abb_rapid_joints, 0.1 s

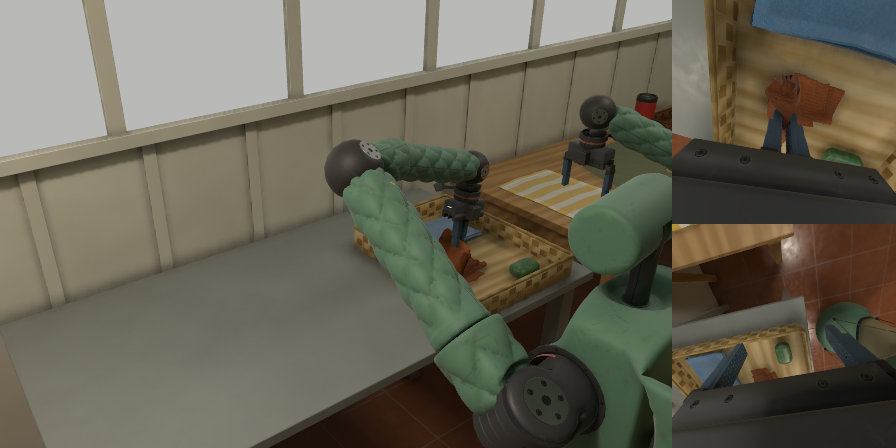R joints 119 88 -87 123 109 -115 -50, 498 -531 231, 0 1 -100, -100 2 0, 110. L joints 121 1 -111 93 120 -80 80, 654 -224 105, -1 16 -99, -2 -99 -16, 7. Torso joints 442. Base. Camera -365 925 932, 72 -53 -46, -60 -80 -2
T_ROB_R: MoveAbsJ [118.6,87.6,-87.3,122.6,109.0,-115.1,-49.5], vmax, fine, tool0;
T_ROB_R: g_MoveTo 110.0;
T_ROB_L: MoveAbsJ [121.2,1.0,-110.9,93.2,120.4,-79.7,80.0], vmax, fine, tool0;
T_ROB_L: g_MoveTo 7.4;
Set_torso [442.3];
Set_base [0.0,0.0,0.0];

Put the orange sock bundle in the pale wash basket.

T_ROB_R: MoveAbsJ [118.7,87.4,-87.2,122.7,109.0,-115.1,-49.3], vmax, fine, tool0;
T_ROB_L: MoveAbsJ [121.3,-4.4,-112.9,89.4,120.9,-83.4,80.2], vmax, fine, tool0;
T_ROB_L: g_MoveTo 5.6;
